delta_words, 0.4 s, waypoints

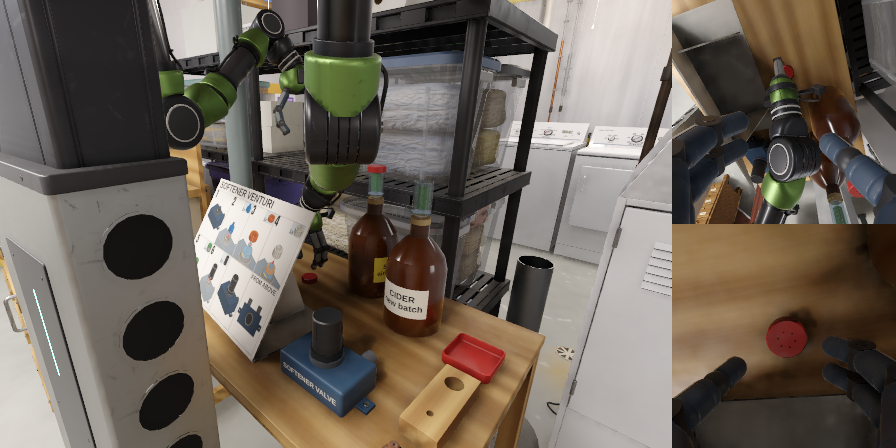R -70 386 852, 0 100 0, 67 0 -74, 59, tips 0 -38 145, 12 37 146, -12 37 146. L -92 51 913, 5 98 -18, 94 1 34, 55, tips 0 37 145, 12 -36 147, -12 -35 147. Base. Camera 453, 0 32 95, 100 -1 0

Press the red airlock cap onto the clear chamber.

R right 2 down 31 away 1 tipaway 0 close 1t500500500i500500500m500500500 L right 0 open 1t500500500i500500500m500500500 B501500500
